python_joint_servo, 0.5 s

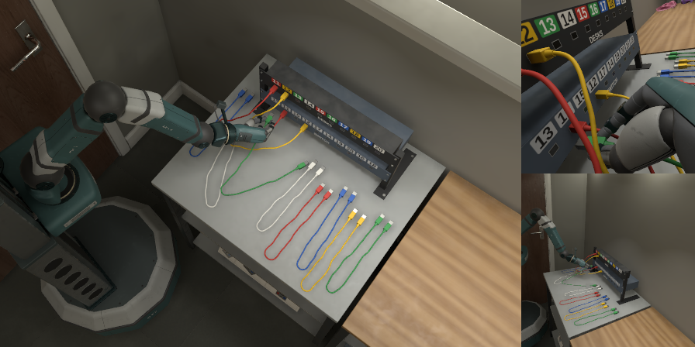R joints 25 38 113 -35 70, 665 -245 905, 81 24 -54, 28 -96 -2, 2, tips 16 35 124, 16 59 125, 7 45 62. Torso joints 573. Base. Camera 111 -866 2480, 25 29 -92, 75 -67 -1
arm.servo_j([0.442, 0.664, 1.980, -0.617, 1.219])
arm.gripper.move(0.002)
arm.move_thumb(0.016, 0.035, 0.124)
arm.move_index(0.016, 0.059, 0.125)
arm.move_middle(0.007, 0.045, 0.062)
torso.move(0.573)
base.move(0.000, 0.000, 0.000)

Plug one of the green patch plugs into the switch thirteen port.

arm.servo_j([0.407, 0.699, 1.931, -0.605, 1.227])
arm.gripper.move(0.000)
arm.move_thumb(0.016, 0.044, 0.122)
arm.move_index(0.018, 0.051, 0.123)
